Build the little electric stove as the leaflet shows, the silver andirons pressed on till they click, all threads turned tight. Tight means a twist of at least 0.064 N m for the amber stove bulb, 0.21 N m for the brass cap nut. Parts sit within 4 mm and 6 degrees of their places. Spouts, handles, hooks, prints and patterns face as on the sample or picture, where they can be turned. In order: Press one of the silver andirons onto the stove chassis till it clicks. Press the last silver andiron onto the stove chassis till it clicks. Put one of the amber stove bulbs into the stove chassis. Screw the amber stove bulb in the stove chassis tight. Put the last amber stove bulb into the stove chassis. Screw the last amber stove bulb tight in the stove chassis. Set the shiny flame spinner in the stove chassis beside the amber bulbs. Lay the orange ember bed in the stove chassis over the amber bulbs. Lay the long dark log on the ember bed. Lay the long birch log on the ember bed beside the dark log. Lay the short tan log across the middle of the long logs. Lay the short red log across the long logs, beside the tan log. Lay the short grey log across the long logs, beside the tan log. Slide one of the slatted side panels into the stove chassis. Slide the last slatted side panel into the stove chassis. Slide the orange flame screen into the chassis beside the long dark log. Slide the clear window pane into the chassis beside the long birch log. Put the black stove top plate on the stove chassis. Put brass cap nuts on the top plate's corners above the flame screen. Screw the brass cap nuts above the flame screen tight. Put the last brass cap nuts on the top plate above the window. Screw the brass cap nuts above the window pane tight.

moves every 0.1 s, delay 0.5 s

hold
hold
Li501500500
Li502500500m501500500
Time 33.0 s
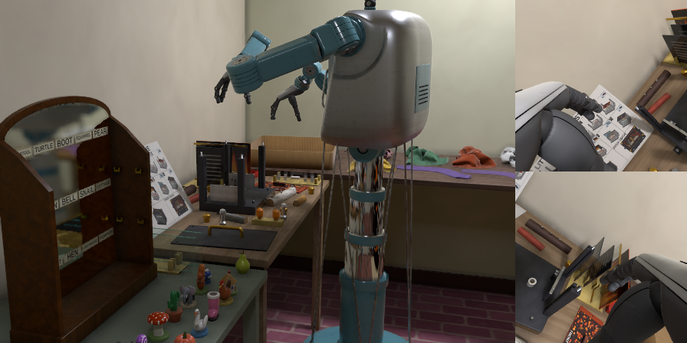C513 R527580839500600500413500549096t515488623i524605624m506606625e607573818 L478555764500600500587500451096t515512623i523394624m506394625e490528682

Li502500500m502500500
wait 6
Ri501500500
Ri502500500m501500500
Rm502500500
Rm502500500
hold
Ri501500500
hold
Ri500498501
R500501496500498500500t500505501i500491501m500494500e503500503
R499503489500496500500t500511501i500486501m500488500e507499508
R498512479500493500500t500512501i500488500m500488500e513500505
R498524469500489500500t500513500i500490500m500488500
R498534462500486500500t500512500i500489500m500488500
R497537459500485500500t500512500i500489500m500488500
R497537458500484500500t500512500i500489500m500488500
R497537458499483500500t500511500i500495500m500489500
R497537458499481500500t500508500i500495500m500495500
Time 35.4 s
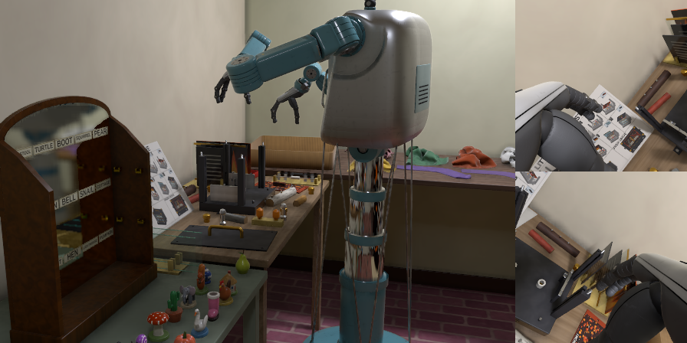C513 R527583833500600500409500542078t515499624i524591626m506594625e609572819 L478554764500600500587500451096t515512623i523394624m506394625e490528682

R497536458500480501500t500502500i500496500m500496500
R497535457500479501500t500498500i500499500m500499500
R497534456499478500500t500508499i500495499m500494499
R496534456499477500500t500502500i500499500m500499500
R495533456500476500500t500508499i500496499m500496499
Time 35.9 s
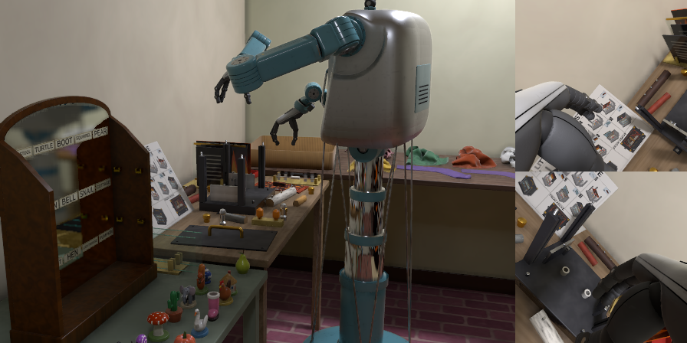C513 R526602812501600500401501514044t515517624i524577626m506576625e618574813 L478555764500600500587500451096t515512623i523394624m506394625e490528682

R496533456500475500500t500498500i500502500m500502500e479497511
R496533456499474500500e473496512
R496534459499475500500
R495532460499476500500
R496529470500481500500
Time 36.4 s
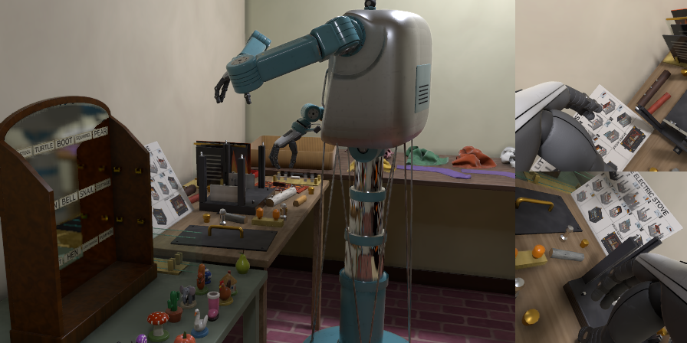C513 R524620789500600500403500475035t515522624i524572625m506572625e618575812 L478555764500600500587500451096t515512623i523394624m506394625e490528682

R498524484500489500500
R499516494
hold
hold
hold
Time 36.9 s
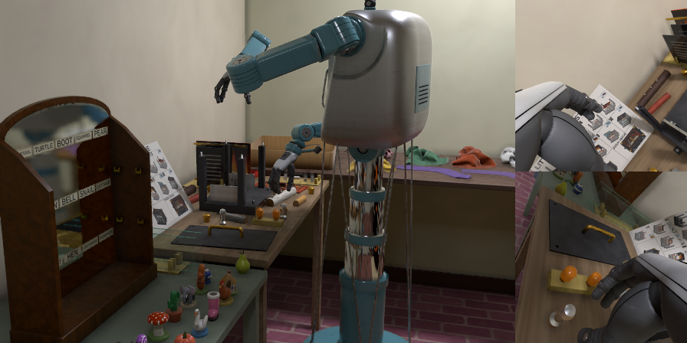C513 R522638767500600501423501436038t515521624i524573625m506574625e604573813 L478555764500600500587500451096t515512623i523394624m506394625e490528682

hold
R501508499
R502516497t500502500i500498500m500498500
R501521497t500504500i500496500m500496500
R500522499t500504500i500496500
R500522501t500504500i500496500m500496500
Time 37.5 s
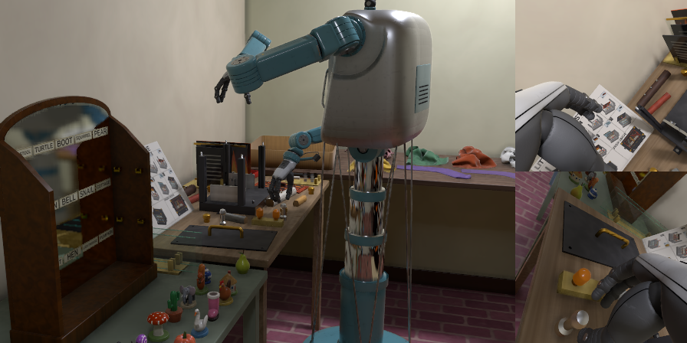C513 R522643764500600500427501431038t515521624i524574625m506574625e599572811 L478554764500600500587500451096t515512623i523394624m506394625e490528682

R501519500t500503500i500496500m500496500
R500511500t500503500i500496500m500496500
R500503500499500501500t500499500i500501500m500501500
Rt500503500i500499500m500499500
Rt500501500i500498500m500498500
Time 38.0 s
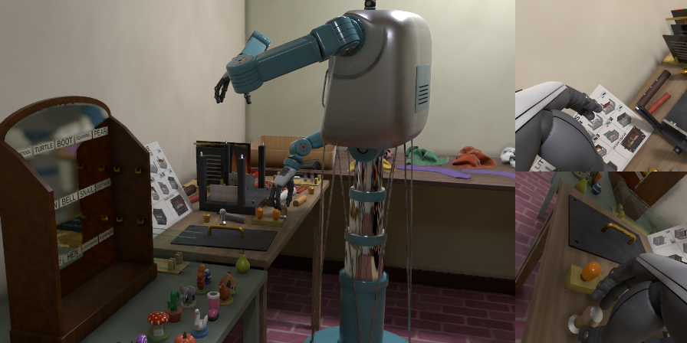C513 R522651764500600500427501431032t515524624i524570625m506570625e597572808 L478555764500600500587500451096t515512623i523394624m506394625e490528682

Rt500504500i500496500m500496500
Rt500504500i500496500m500496500
Ri500496500m500496500
Rt500503500i500496500m500496500
Rt499503500i500495500m500496500
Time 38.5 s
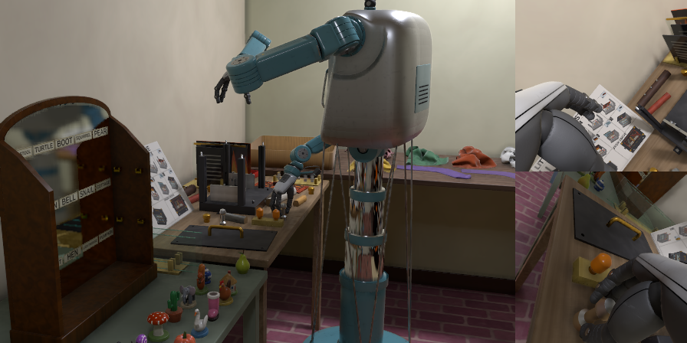C513 R522656764500600500427499431026t515526624i524567625m506567625e595572807 L478555764500600500587500451096t515512623i523394624m506394625e490528682

Rt499504500i500495500m500496500
Rt500504500i500495500m500496500
Rt500499500i500495500m500496500
Ri500500499m500496500
Ri500501499m500496500
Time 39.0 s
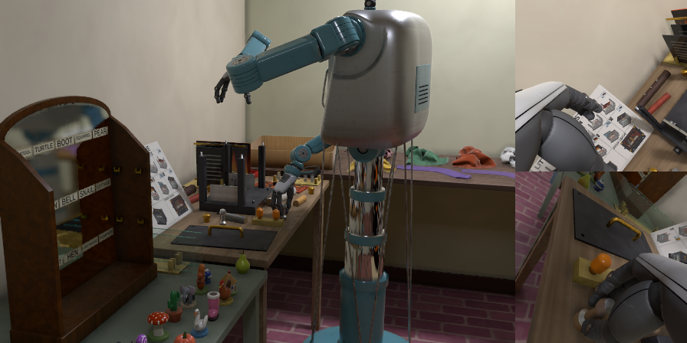C513 R522656764500600500427499431015t516531624i524561625m506561625e595572807 L478555764500600500587500451096t515512623i523394624m506394625e490528682

Rm500495500
Rt500504499i500498500m500500499
Rt501509498i499496499m500499498
Rt500507499i499497500m500501499
Rt500505499m500499499
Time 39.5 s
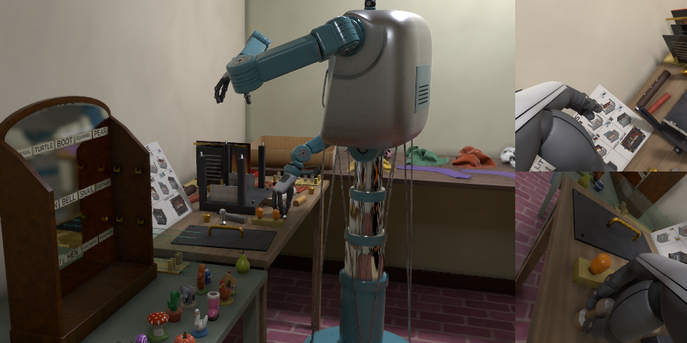C513 R522656764500600500427499431009t515532625i524556626m506555625e595572807 L478555764500600500587500451096t515512623i523394624m506394625e490528682

Rt500505499i499496499m500498499
Rt501506498i499495498m500497498
Rm500497499
hold
R500496500
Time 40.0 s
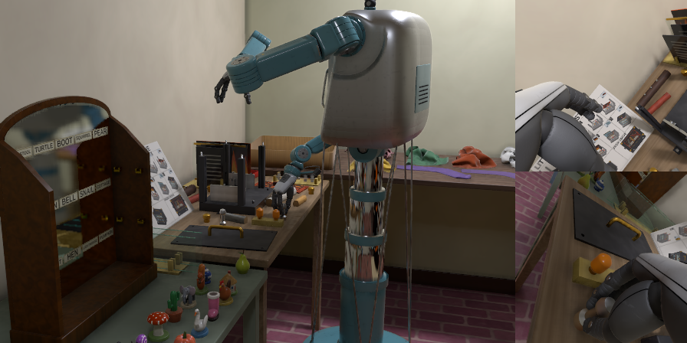C513 R522656764500600500427499431007t515534624i524557625m506554625e595572807 L478555764500600500587500451096t515512623i523394624m506394625e490528682

R500487500
R498478509500502500500
R496473524500505500500
R495476538500508500500
R493485548500511500500t501507498
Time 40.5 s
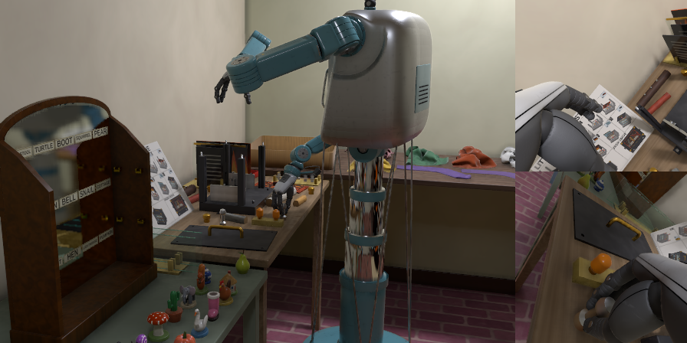C513 R522656764500600500427499431006t515534624i524556625m506554625e595572807 L478555764500600500587500451096t515512623i523394624m506394625e490528682

R493492553500512500500t501508498m500497499
R493494555500511500500t501509497i499495498m500496498
R494494555500510500500
R495493555500510500500t500506499i499496499m500498499
R494492555501510500500
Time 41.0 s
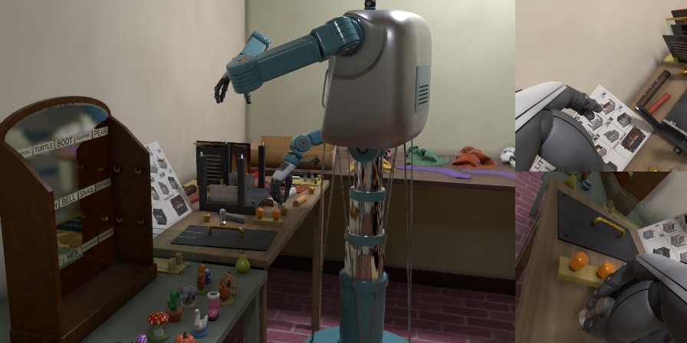C513 R521646772499600500423499436006t515534624i524556625m506554625e600572814 L478554764500600500587500451096t515512623i523394624m506394625e490528682

R493492554501510500500
R491493554500510500500
R490493553500510500500
R489495553500510500500
R489499550500510500500
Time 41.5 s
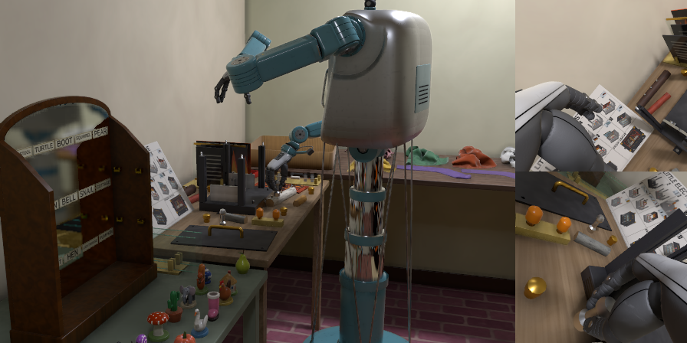C513 R517642801499600499412499453006t515534624i524556625m507554625e604569826 L478555764500600500587500451096t515512623i523394624m506394625e490528682

R491505539501508500500
R495513521501504500500
R498514508t501508497i499495498
R500508502500501500500t501506498i499496499
R500502500
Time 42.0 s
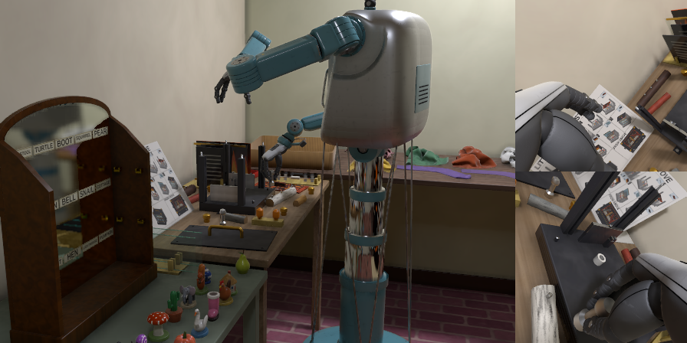C513 R512638828500600500405499469006t515534625i524556625m507554625e601564835 L478555764500600500587500451096t515512623i523394624m506394625e490528682

hold
hold
R500501499499500500500
R499502500497500501500
R499502500495500502500
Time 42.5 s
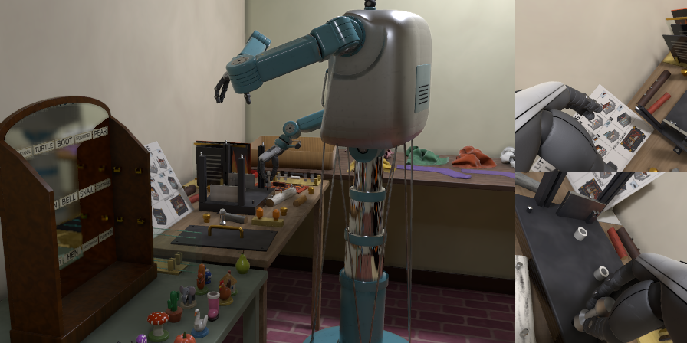C513 R510643840500600500403500477006t515534624i524556625m507554625e595562835 L478555764500600500587500451096t515512623i523394624m506394625e490528682

R499502500495500502500
R500505500
R500507500
R500508500
R500508500
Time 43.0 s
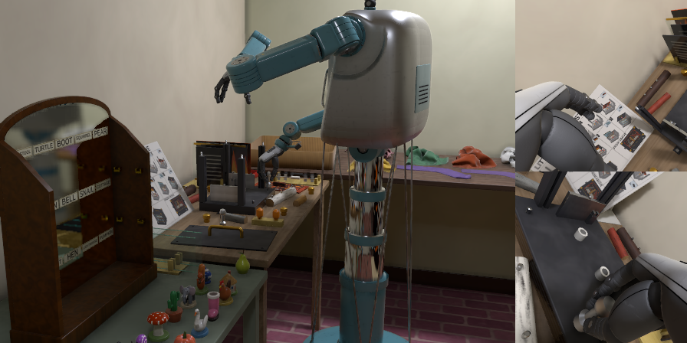C513 R510643839499600498403499477006t515534624i524556626m507554625e594562835 L478555764500600500587500451096t515512623i523394624m506394625e490528682

hold
R500502500
Rt501507498i499495498
hold
hold
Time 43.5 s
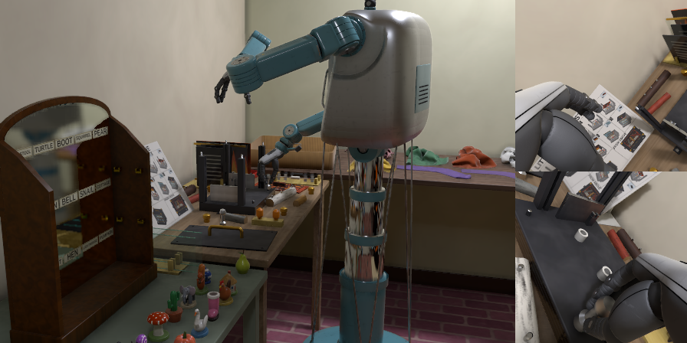C513 R509646839497600494403496477006t515534624i524556626m507554625e592562833 L478555764500600500587500451096t515512623i523394624m506394625e490528682

R500504500t501513496i499493497m499495498
R500507500t502517494i498491496m499493497
R501510500m499494497
R502513500
R502515500t502518494m500495497
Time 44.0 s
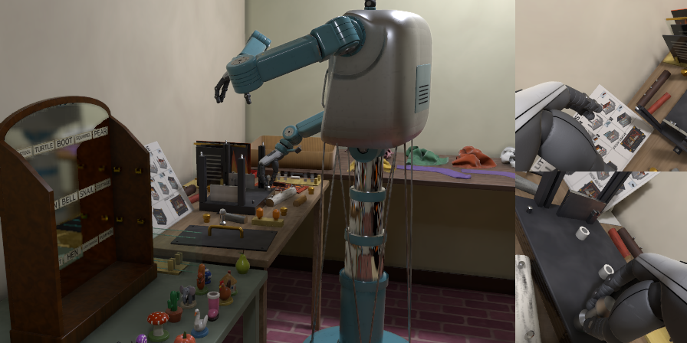C513 R509647839497600494403496477006t515534624i524556625m507554625e591562832 L478555764500600500587500451096t515512623i523394624m506394625e490528682

R502516500i499493498
hold
R498501501499500500500
R498502502499500500500t501515496i499496499m500500502
hold
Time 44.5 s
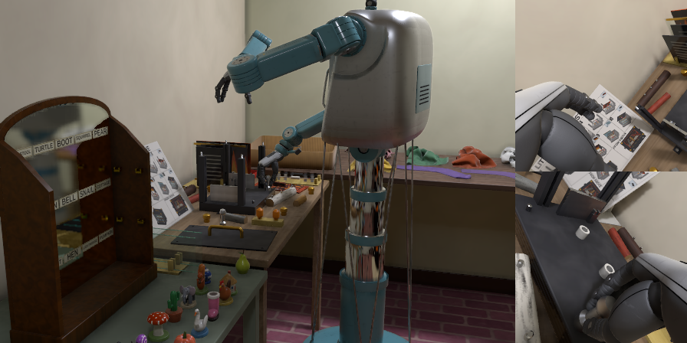C513 R509648839496600494403495477005t515532624i523554624m505551622e588561831 L479554763500600500587500451096t515512623i523394624m506394625e490528682

Rm500500501
Rt501516495i498495498
R498502501t501518495
Rt501519494i498494497m500499499
R499501501
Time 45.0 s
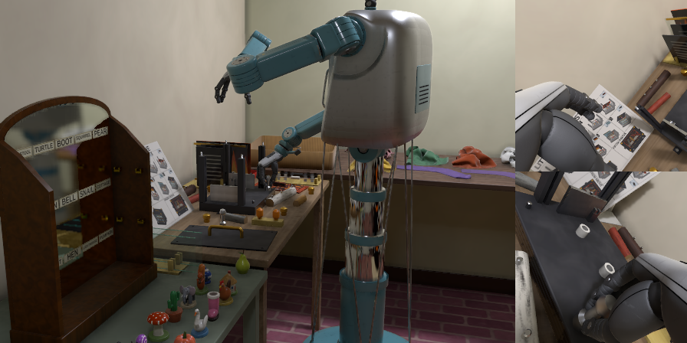C513 R508649840496600495403495477005t515532624i524554625m506549622e588562831 L479554764500600500587500451096t515512623i523394624m506394625e490528682

R500500500t502520493i499493497
hold
R500499500
R500499499t502514496i498495498m500501501
R501498498t501510498i498496499m500502502
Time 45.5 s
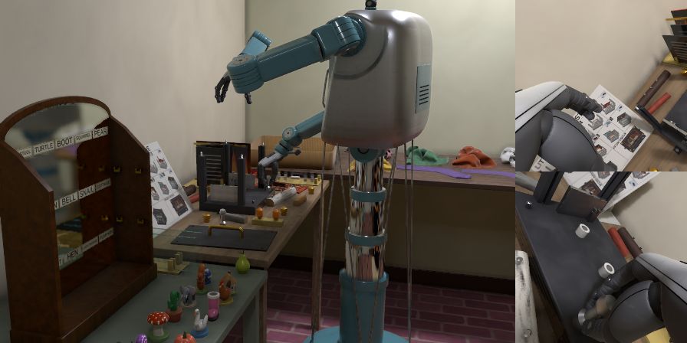C513 R508649840496600495403495477005t515532624i523554625m506549622e588562831 L479554764500600500587500451096t515512623i523394624m506394625e490528682

R502497497t501508498i499496499m500503502
R501496498499500500500t501506499i500496499m500504502
R501496498t501504499i500496499
R500496498
Rt502503500
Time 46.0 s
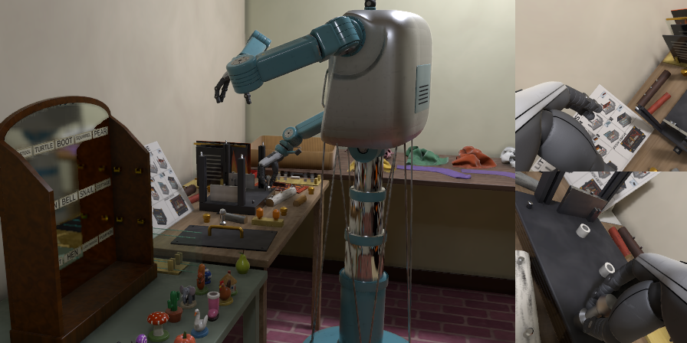C513 R509649839496600495403495477004t515533624i524556625m506549622e589562831 L478554764500600500587500451096t515512623i523394624m506394625e490528682

Rt502502499
Rm501501500
Rt501502499i499498499
Rt500501500i500499500m500500501
Rt500500501i500501500m499500500
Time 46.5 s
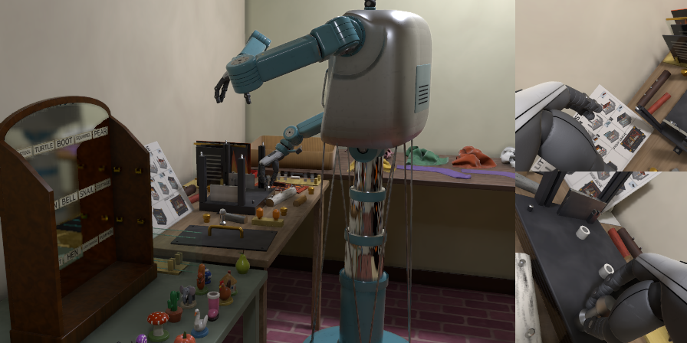C513 R509647839496600495403495477006t515534624i524557626m506553624e592563832 L478554764500600500587500451096t515512623i523394624m506394625e490528682

R500500499t500499500i500501500m499501500
Rt500499500i500503500m500502499
Rt500498500i500503500m500503500
Rt500495500i500506500m500507500
Rt500492500i500510500m500513501
Rt500495500m501510501
Rm501506501
hold
Rm500501500
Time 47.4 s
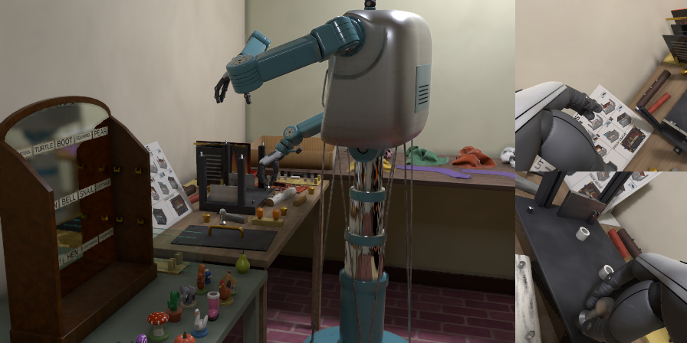C513 R509647839496600494403495477011t515531625i524559626m506556624e592563832 L478555764500600500587500451096t515512623i523394624m506394625e490528682

R500499500m500501500
R500492500t500496500i499503500m500505500
R500484500 L500501500t500498501i501505501m500502500
R501475500 L499504497500501500500t500493501i501511501m500508500
R501468498t501500500m500501500 L498510494500503500500t500488501i500514501m500512500
R501463489500498500500t500498500i500503500m500502500 L495523489500505500500t500487501i500512500m500512500
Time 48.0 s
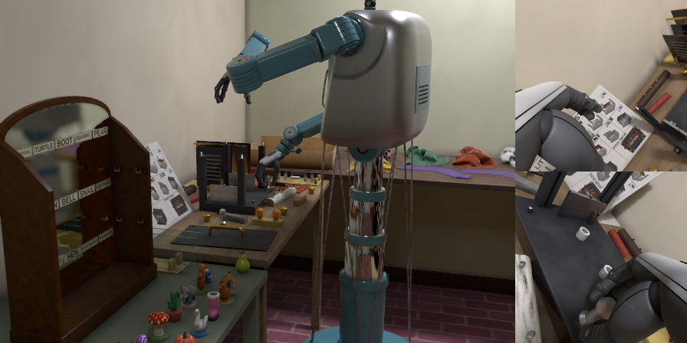C513 R509647839496600494403495477028t515525625i524569626m506568625e592563832 L478555764500600500587500451096t515512623i523394624m506394625e490528682

R502462477500496499500t500498500 L494537486500507500500i500511500m500512500
R503462467501495499500 L493547483500508500500t500495499i500511500m500512500
R503462463501494499500 L493550483500509500500t500497498i500511500m500512500
R504463462500494499500 L493550484500509500500t500492499i500511500m500512500
R503463462500494499500 L493550485500509500500t500490500i500505500m500510500e512506479
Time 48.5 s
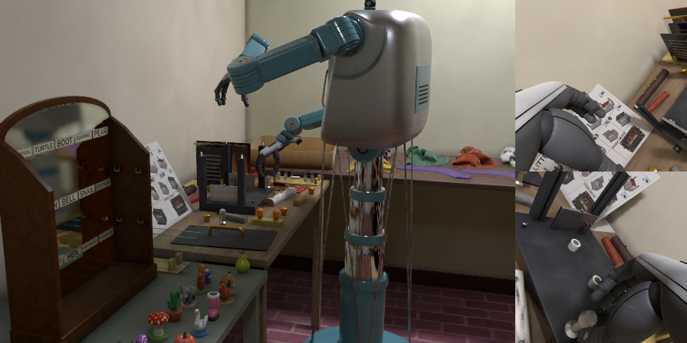C513 R509635838496600495403495477036t515522625i523572626m506572625e598562837 L478557762500600500586500449084t515504624i524407626m506403625e490528680

R502463462500494499500 L493551486500509500500t500489500i500504500m500505500e511505484
R500461462501494500500 L493551487501511500500t500498500i500503500e510507489
R498459464501494500500 L492551490501514500500t501485498i499510498m500508498e508508494
R497458467500494499500 L492551491500516500500t500498500i500500499m500501500e504507500
R496457470500495499500 L492550491500515501500t499496500i500498500e502507504
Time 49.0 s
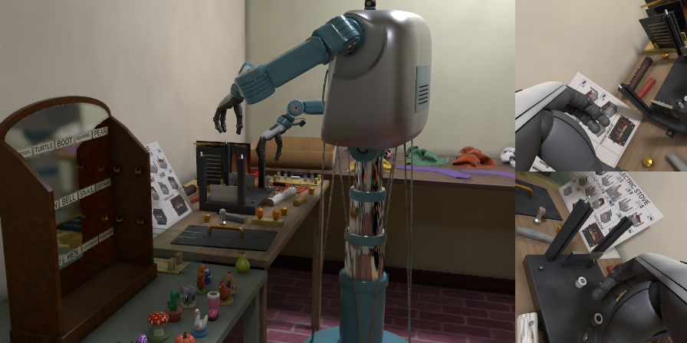C513 R512616821498600496406497467040t515520625i523574626m506574625e605562840 L474582754500600499577499436054t515492624i524424626m506422625e497534666

R497456470500496499500 L493550490501513501500
R499455471500496499500 L495549492501510500500i500498501
R499455471500496500500 L496547494500507500500
R499455472500497500500 L498545497500504500500
R500456473501497499500 L499543498500502500500
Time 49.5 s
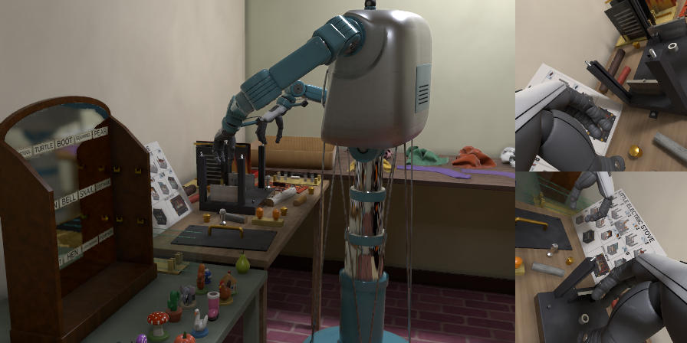C513 R511595803499600497409498458040t515520625i523574626m506574625e600561839 L470609748500600499560499420035t516480624i523430624m506429625e501537662

R500457473501497499500 L500535499
R500460474500497500500e468477498 L500525500
R500471479e475475507 L500514500
R500484486500499500500e483478509
R500494493e492488505
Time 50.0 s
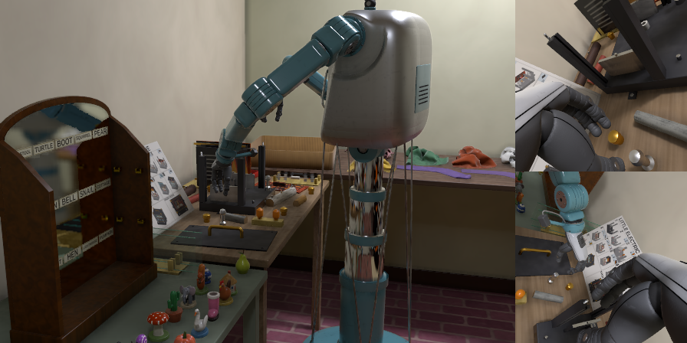C513 R511571788500600498412499452040t515520625i523574626m506574625e586558836 L468634745500600500548500412038t515480624i524427626m506426625e502543668

hold
hold
hold
L500508501
L500516501t500497500i500504500m500503500
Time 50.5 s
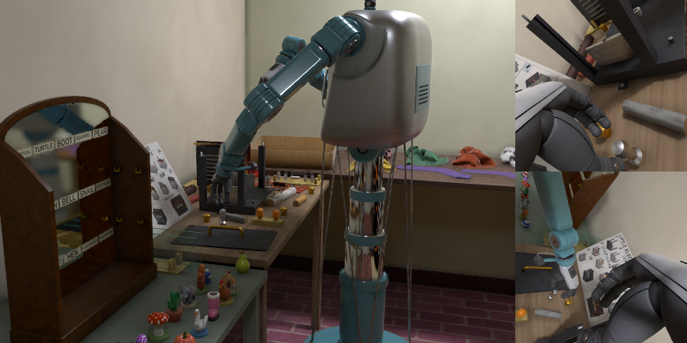C513 R511556777500600500414500449040t515520625i523574626m506574625e572547836 L468643745500600500548500412038t515480624i524427626m506426625e504548675

L501522501t500495500i500506500m500505500
L500523500i500506500
L500522500t500496500i500505500m500505500
L499518500t500496500m500505500
L499510500t500499500m501500500
Lt500495499i500504499m500502499
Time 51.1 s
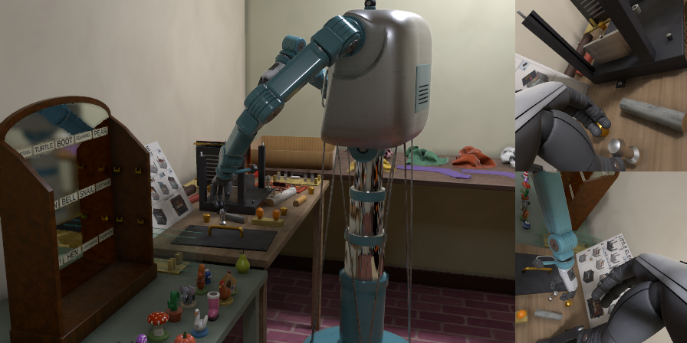C513 R511556777500600499414500449040t515520625i523574626m506574625e572546836 L468646745500600500548500412037t515479624i524427626m506427625e504549677

L500501500t500498500i500501500m500501500
Lt500498500i500502500m500502500
Lt501495499i500503499m500503499
Lt500497500i500505500m500504500
Lt500497500i500505500m500504500
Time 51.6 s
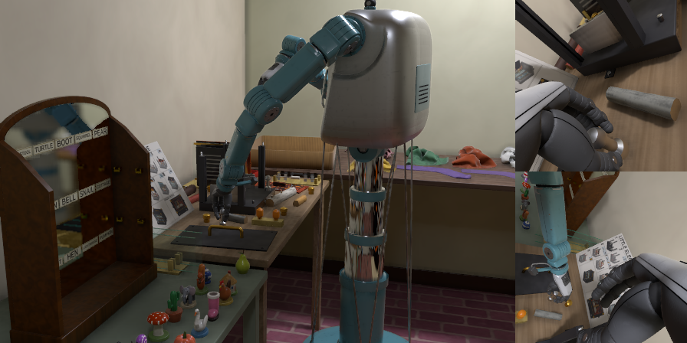C513 R511556777500600499414500449040t515520625i523574626m506574625e572546836 L468656745500600500548500412024t515473624i524435626m506434625e503550688

Lt500498501m500503501
Lt500497500i500505500m500504500
Lt500496500i500505500m500505500
Lt500501500i500502500m500505500
Li500500499m500505500
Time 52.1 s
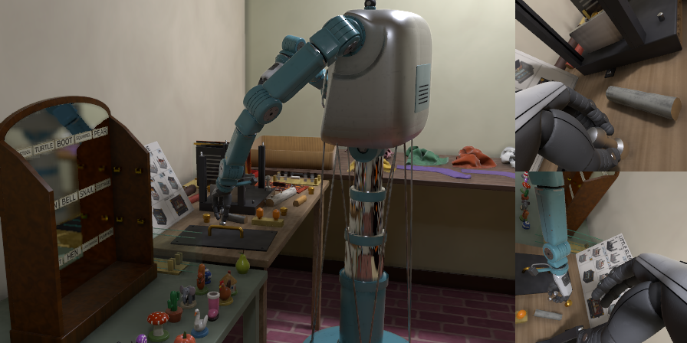C513 R511556777500600499414500449040t515520625i523574626m506574625e572546836 L468656745500600500548500412015t516468624i524439625m506437624e503550689

Lm500505500
Lt500498500i500502500m500500499
Lt500493498i499504499m500500499
Lt500491498m500500499
Lt500493498i499503499m500502499
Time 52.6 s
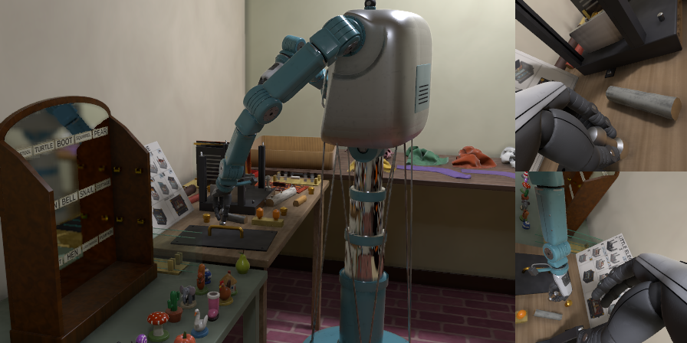C513 R511556777500600499414500449040t515520625i523574626m506574625e572546836 L468656745500600500548500412008t515467625i524444626m506444625e503550688

Lm500503499
Lt501493498i499504499
hold
Li499505498
L501496500t501492498
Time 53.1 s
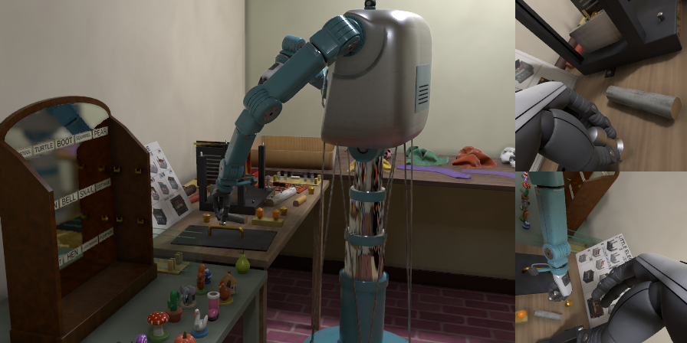C513 R511556777500600499414500449040t515520625i523574626m506574625e572546836 L468656745500600500548500412007t515467624i524445625m506445625e503550688

L501488500m500503498
L503477501
L504463502501501500500
L513460506
L526467512t501490497i499505498m499504498
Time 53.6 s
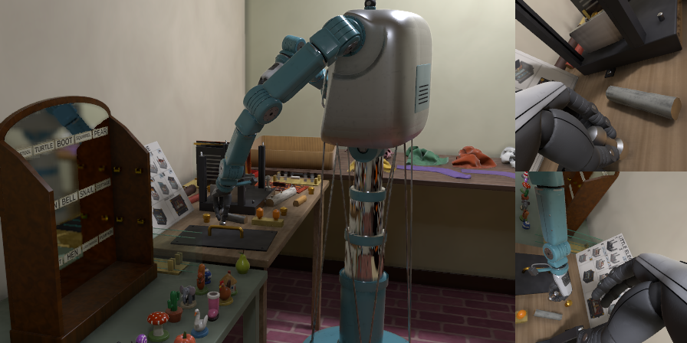C513 R511556777500600499414500449040t515520625i523574626m506574625e572546836 L468656745500600500548500412006t515466624i524444626m506445625e503550688

R500500500 L538481517
L543494521
L545501526500500500500m500504499
L543500530i498506498
L539496534e516518517
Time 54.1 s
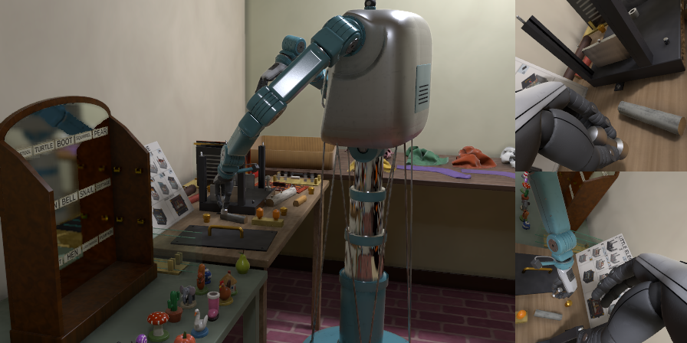C513 R511556777500600499414500449040t515520625i523574626m506574625e572546836 L471642746500600500547500412006t515466624i524445625m507445625e506550673

L535493538e512515523
L523493542
L507496546
L491502546
L482508543
